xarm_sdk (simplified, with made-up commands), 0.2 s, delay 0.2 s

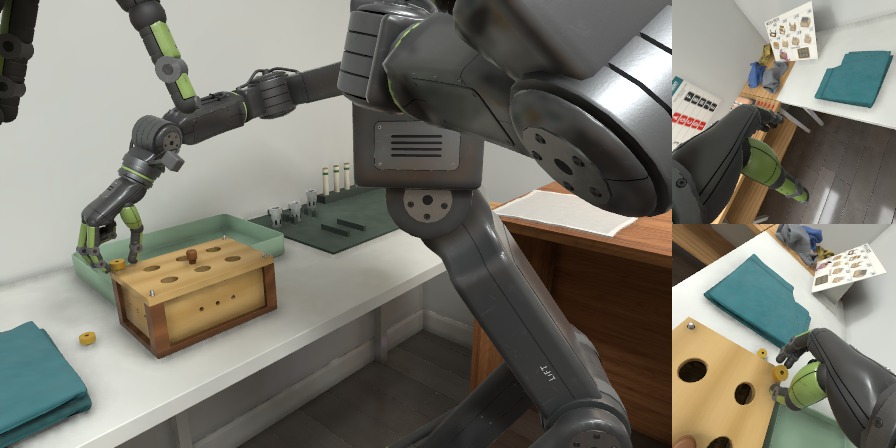R 519 95 883, 0 -1 -100, 60 80 -1, 31, tips 15 24 124, 24 70 125, 7 70 125, -10 40 62, -22 39 58. L 203 481 1174, -1 0 -100, -94 -34 1, 96, tips 15 12 123, 21 -106 124, 4 -106 125, -13 -107 122, -28 -104 102. Base. Camera -26 768 1192, 22 -92 -31, -97 -22 -3
right.set_servo_cartesian([518.8, 95.1, 883.4, -179.6, 0.2, 143.4])
right.set_gripper_position(275)
right.move_thumb(14.9, 23.8, 124.0)
right.move_index(24.2, 70.0, 125.1)
right.move_middle(6.6, 69.8, 124.9)
right.move_ring(-9.7, 40.4, 62.4)
right.move_little(-21.6, 39.0, 57.8)
left.set_servo_cartesian([203.1, 481.1, 1173.9, 179.5, 0.0, -70.1])
left.set_gripper_position(850)
left.move_thumb(15.1, 12.0, 123.1)
left.move_index(21.1, -105.7, 124.2)
left.move_middle(4.0, -106.2, 125.3)
left.move_ring(-12.5, -106.9, 121.5)
left.move_little(-28.1, -104.4, 102.2)
base.move(0.0, 0.0, 0.0)

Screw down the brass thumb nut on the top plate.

right.set_servo_cartesian([520.4, 94.8, 883.5, -179.8, -0.4, 175.4])
right.set_gripper_position(165)
right.move_thumb(14.9, 31.8, 124.0)
right.move_index(23.2, 61.5, 125.1)
right.move_middle(6.6, 65.8, 124.9)
right.move_ring(-9.7, 40.4, 65.6)
right.move_little(-21.2, 39.3, 59.2)
left.set_servo_cartesian([203.2, 481.1, 1174.1, 179.5, 0.0, -70.1])
base.move(-0.1, -0.1, 0.0)
